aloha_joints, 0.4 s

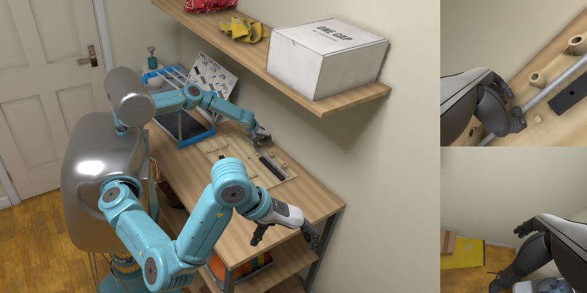R joints 118 64 -44 76 67 -115 9, 439 -514 512, 9 -1 -100, 98 -17 9, 96, tips 15 -12 123, 21 106 124, 4 106 125. L joints 93 36 -117 54 72 -39 58, 677 386 40, 0 0 -100, -93 -37 0, 11, tips 18 -29 106, 17 -65 108, 6 -43 74. Torso joints 315. Base. Camera 215 -935 1122, 14 77 -62, 99 -16 4
[1.631, 0.631, -2.045, 0.934, 1.253, -0.685, 1.015, 0.11, 0.018, -0.029, 0.106, 0.017, -0.065, 0.108, 0.006, -0.043, 0.074, 2.055, 1.125, -0.760, 1.335, 1.165, -1.999, 0.164, 1.00, 0.015, -0.012, 0.123, 0.021, 0.106, 0.124, 0.004, 0.106, 0.125, 0.315, 0.000, 0.000, 0.000]

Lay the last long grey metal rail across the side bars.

[1.599, 0.619, -2.040, 0.903, 1.247, -0.660, 1.015, 0.11, 0.018, -0.029, 0.106, 0.018, -0.065, 0.108, 0.006, -0.043, 0.074, 2.055, 1.124, -0.760, 1.335, 1.165, -1.999, 0.164, 1.00, 0.015, -0.012, 0.123, 0.021, 0.106, 0.124, 0.004, 0.106, 0.125, 0.315, 0.000, 0.000, 0.000]
